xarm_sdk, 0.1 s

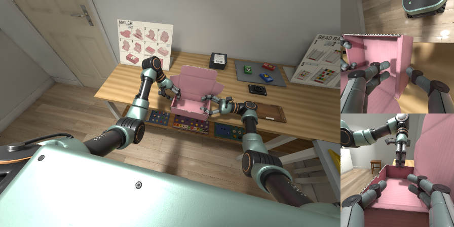R 565 -78 76, 0 100 -7, 99 1 11, 42, tips 0 -30 146, 12 28 147, -12 30 147. L 577 96 68, -2 -50 -86, 5 86 -50, 32, tips 0 26 146, 12 -23 147, -12 -23 147. Base. Head 13 57. Camera 118 16 619, 53 12 -84, 22 -97 0
right.set_servo_cartesian([564.8, -78.0, 75.8, 121.6, -82.6, 148.9])
right.set_gripper_position(286)
right.move_thumb(0.0, -30.1, 145.6)
right.move_index(11.5, 28.5, 146.8)
right.move_middle(-11.5, 30.2, 147.4)
left.set_servo_cartesian([576.8, 95.6, 67.7, -149.7, 0.3, 177.0])
left.set_gripper_position(213)
left.move_thumb(0.0, 26.0, 146.0)
left.move_index(11.5, -22.8, 146.8)
left.move_middle(-11.5, -22.7, 146.9)
base.move(0.0, 0.0, 0.0)
head.move(13.0, 57.3)

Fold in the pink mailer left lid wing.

right.set_servo_cartesian([562.3, -79.5, 63.5, 113.0, -82.4, 157.5])
right.set_gripper_position(287)
right.move_thumb(0.0, -30.9, 145.7)
right.move_index(11.5, 28.4, 146.7)
right.move_middle(-11.5, 28.9, 147.4)
left.set_servo_cartesian([578.9, 105.8, 102.7, -132.8, -0.8, 178.0])
left.set_gripper_position(201)
left.move_thumb(0.0, 24.2, 146.1)
left.move_index(11.5, -22.7, 146.9)
left.move_middle(-11.5, -22.7, 147.0)
